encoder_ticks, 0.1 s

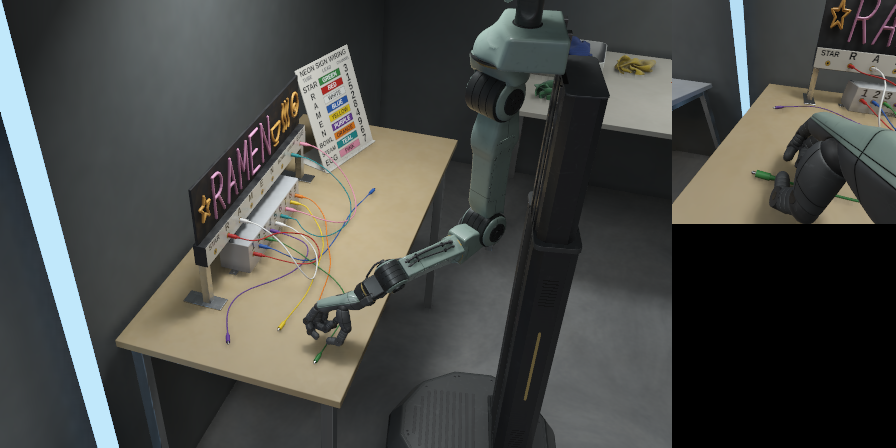R joints -46 -9 104 -31 -57 85, 465 300 885, 21 45 -87, 93 -36 4, 9, tips 22 37 129, 24 77 131, 8 52 89, -14 48 80. Torso joints 774. Base. Camera 230 1709 2305, 11 -80 -59, -99 -14 0
1523,1942,3231,1700,1401,3014,9,22,37,129,24,77,131,8,52,89,-14,48,80,774,0,0,2048

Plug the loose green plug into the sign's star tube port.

1522,1944,3221,1698,1406,3020,9,22,36,129,24,76,131,7,52,89,-14,48,80,774,0,0,2048
